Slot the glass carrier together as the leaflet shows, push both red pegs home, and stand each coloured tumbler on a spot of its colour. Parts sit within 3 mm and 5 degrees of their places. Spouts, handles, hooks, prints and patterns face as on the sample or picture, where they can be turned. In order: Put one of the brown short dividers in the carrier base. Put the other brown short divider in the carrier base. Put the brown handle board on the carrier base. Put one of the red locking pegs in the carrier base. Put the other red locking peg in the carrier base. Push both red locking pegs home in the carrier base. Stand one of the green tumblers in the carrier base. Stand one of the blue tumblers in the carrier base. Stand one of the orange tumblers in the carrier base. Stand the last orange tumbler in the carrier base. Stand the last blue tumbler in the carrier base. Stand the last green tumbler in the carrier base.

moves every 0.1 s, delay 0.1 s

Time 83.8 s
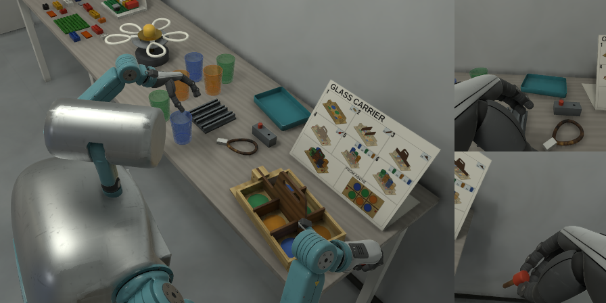C544 R582723390525595521595473512005t513537624i521563625m504550624e524741338 L474718541557577471453501412069t515495624i521412626m504410625e379720510

Rm500499500 L526526530503498506500t500487500i500511500m500512500
L521520518503500505500t500489500i500512500m500512500e507471515
L519516510503501504500t500499500i500501500m500504500e507467514
L518515508503501504500t500491499i500507499m500503499e509467513
Rt502504499 L517515508502501505500t500499500i500504500m500503500e514480511
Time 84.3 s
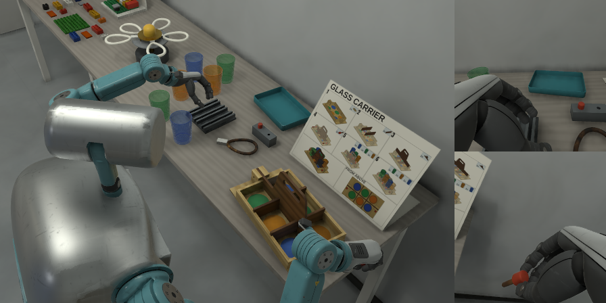C544 R581723390525595521595473512005t514536624i522563625m504549625e523740338 L486729553550583475453501412042t515481625i521425626m504425625e384704519

L517515508503502506500t500497500m500504500e523506508
L521515507504503507500t500492499i500506499m500504500e532527505
L525515504504504507500t500499500i500501500m500501500
L527514503504504507500i500499500m500501500
L532514502506506510500
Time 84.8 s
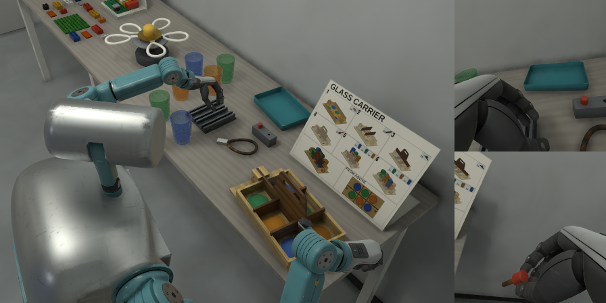C544 R582723390525595521595473512005t514536624i522563625m504549625e524741338 L497737556539589477449501414029t515474624i521432625m504429625e400713521

L538514500508508513500
L541510498510509514500
L538506497511509514500
L534503497512509513500
L531501498512509513500
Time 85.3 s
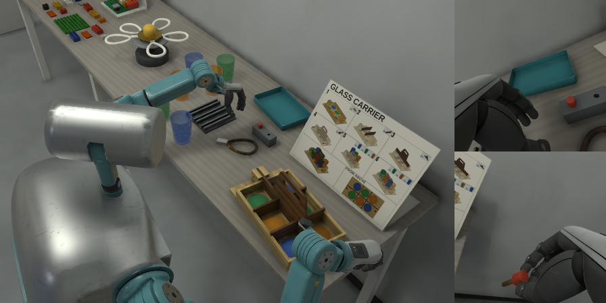C544 R582723390525595521595473512005t514536624i522563625m504549625e524741338 L515743556514598489436500423032t515476624i521430625m504430625e428716520

Rt502504499i499495499 L528498498512509513500
L526497498513508513500
L524496499513508512500
L522497499513507512500
L520500500513507512500
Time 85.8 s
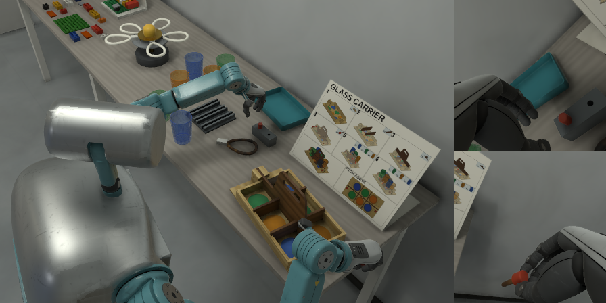C544 R582723390525595521595473512005t515536624i521562625m504549625e524741338 L528742555491599511425500434032t515477624i521430625m504430625e447710514

L518505500513507511500
Rt501505499 L511514500509505507500
Ri500494498 L505523500504502503500
Rt502506498m500499499 L501519500
L500508500
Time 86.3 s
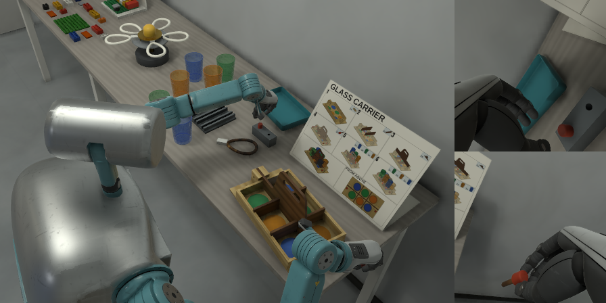C544 R582723390525595521595473512005t515536624i521562625m504549625e524741338 L534748556479594527420500440032t515477624i521430625m504430625e454711510

Rt502507498
Ri499494498
hold
Ri500493498 L500503497
Rt501507498i500493498m500499500 L500509491
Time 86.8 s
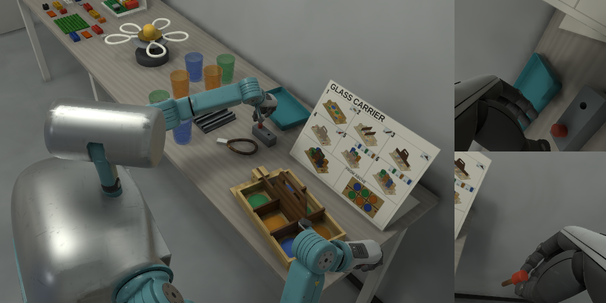C544 R582723390525595521595473512004t515536624i521562625m504548624e524741338 L534749556480594527420500440032t515477624i521430625m504430625e454711510

L501515490
Rt501508498 L501518494
Ri499492498 L500516498
Rt502508498 L500509499
hold
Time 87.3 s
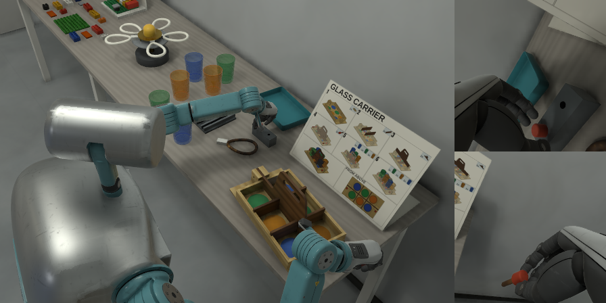C544 R582723390525595521595473512003t515537624i521562625m504547624e524741338 L534756553479594527420500440032t515477624i521430625m504430625e453715509

Rt502509498i500491497m500499500 L500500500
hold
hold
Rt502510497i499491497 L500500500
Rt502511497i499490497m500499500 Lt500495500i500505500m500505500
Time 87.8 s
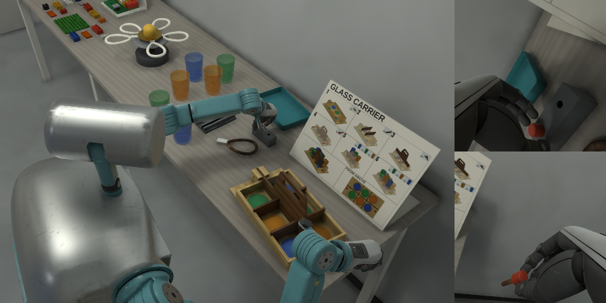C544 R582723390525595521595473512003t515537625i521562625m504547624e524741338 L534757553480594527420500440032t515477624i521430625m504430625e453715509

Rm500498499
Rt502512496 Li500505500m500505500
Ri500489496 Lt500496500i500499500m500505500
Lt500496500i500499500m500505500
Lm500505500
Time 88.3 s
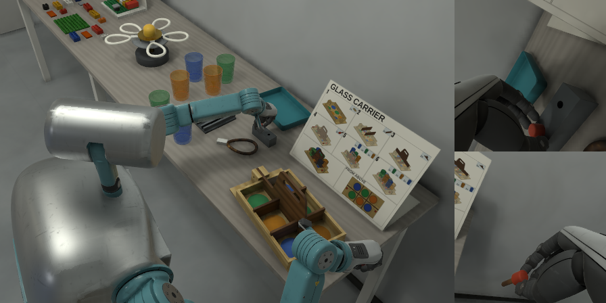C544 R582723390525595521595473512002t515537625i521562625m504546624e524741338 L534757553480594527420500440021t515471624i521432626m504437625e453715509

Lt500496500m500505500
Lt500496500m500505500
Lt500501500m500505500
Lt500499500i500502500m500501500
Lt500494498i500505499m500501499
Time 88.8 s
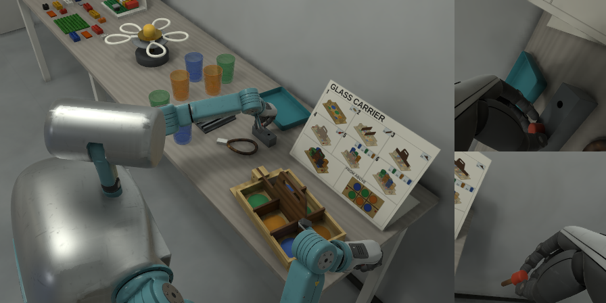C544 R582723390525595521595473512002t515537625i521562625m504546624e524741338 L534757553480594527420500440016t515468625i521432626m504443626e453715509

Lt501488496i500508498m500501498
Lt501486496i500509498m500503498
hold
Lm500503499
hold
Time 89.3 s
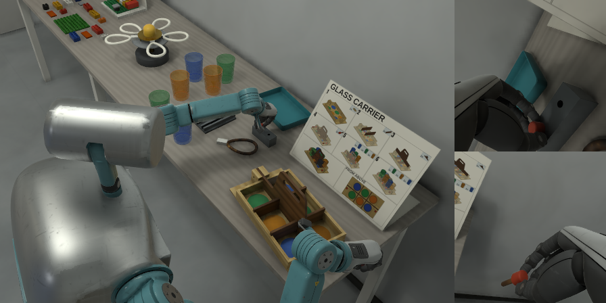C544 R581723390525595521595473512002t515537625i521562625m504546624e524741338 L534756553480594527420500440012t516467624i521435625m504444624e453715509

hold
R487505514500497498500t503510497i499491497 Lt501489496i500506498m500501499
R473510528500494497500t502509498i499492498m500501500 Lt500497498i500502499m500495500
R464513536499492497500t502507498i499494498 Lt500506500i500496500m500489501
R463513538499492497500t502506498i500494498 Lt499510500i500494500m500489500
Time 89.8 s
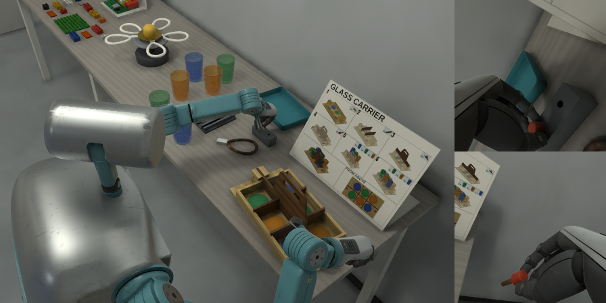C544 R574725398526594522594470517002t515537625i521562625m504546624e520744341 L534756553480594527420500440014t516467624i521435625m504442624e453715509

R463513538499492496500i500495498 Lt500510501m500490501
R463513539500492496500t501505499i500495499m500501501 L500498500i500495501
R463512539500491496500i500496499 L500485500t500502500i500499500
R465511540499490496500 L498471501499500499500
R466509542499489496500 L489467502495498495500i500501500e485488513
